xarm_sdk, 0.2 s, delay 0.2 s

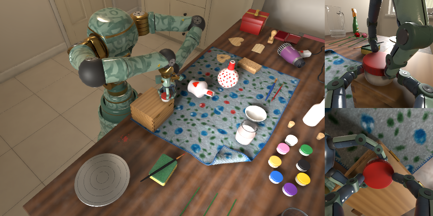R 388 -46 870, 1 -2 -100, 76 -65 2, 32, tips 0 -23 96, 0 20 94. L 388 -43 852, 47 -88 -7, -88 -47 0, 28, tips 0 21 95, 0 -18 96. Camera 751 -527 1463, -41 52 -75, 79 62 0
right.set_servo_cartesian([388.5, -46.3, 870.1, 178.8, 0.2, 49.6])
right.set_gripper_position(328)
right.move_thumb(0.0, -22.9, 96.1)
right.move_index(0.0, 20.1, 93.5)
left.set_servo_cartesian([387.6, -42.6, 851.8, -177.4, -86.1, -64.4])
left.set_gripper_position(286)
left.move_thumb(0.0, 20.8, 95.2)
left.move_index(0.0, -18.1, 96.0)

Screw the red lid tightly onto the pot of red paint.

right.set_servo_cartesian([387.1, -46.3, 859.5, 179.4, 0.4, 49.7])
right.set_gripper_position(175)
right.move_thumb(0.0, -4.7, 89.9)
right.move_index(0.0, -2.9, 87.5)
left.set_servo_cartesian([387.7, -42.7, 851.7, -176.5, -86.1, -65.3])
left.set_gripper_position(134)
left.move_thumb(0.0, -6.9, 81.5)
left.move_index(0.0, 21.8, 64.1)
